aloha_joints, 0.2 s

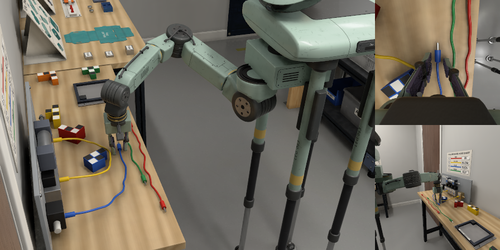R joints 67 107 -91 114 98 -92 142, 660 -119 23, -3 -20 -98, -99 10 1, 27. Torso joints 601. Base. Camera 860 1127 973, -28 -78 -57, -95 32 2
[1.170, 1.865, -1.588, 1.991, 1.716, -1.601, 2.479, 0.22, 0.601, 0.000, 0.000, 0.000]

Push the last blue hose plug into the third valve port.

[1.169, 1.862, -1.597, 1.993, 1.709, -1.592, 2.481, 0.23, 0.601, 0.000, 0.000, 0.000]
